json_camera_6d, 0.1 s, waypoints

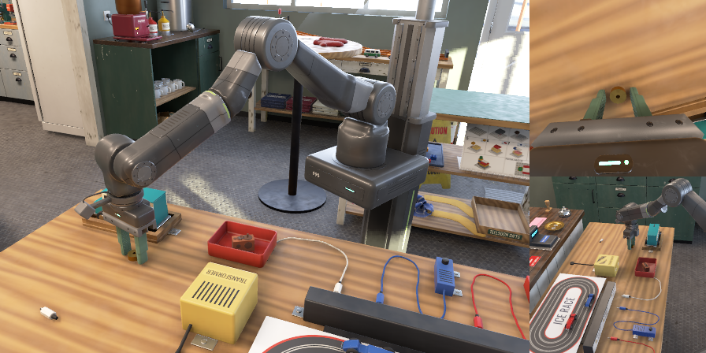R -279 163 880, -2 90 43, -82 -26 51, 42. Base. Camera 547, 2 -90 -43
{"arm": {"position": [-0.279, 0.163, 0.880], "rotation": [-0.574, 0.344, -0.743, -0.819, -0.261, 0.511], "gripper": 0.042}, "base": [0.000, 0.000, 0.000]}

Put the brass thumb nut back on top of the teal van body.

{"arm": {"position": [-0.279, 0.164, 0.880], "rotation": [-0.574, 0.343, -0.744, -0.819, -0.262, 0.511], "gripper": 0.023}, "base": [0.000, 0.000, 0.000]}
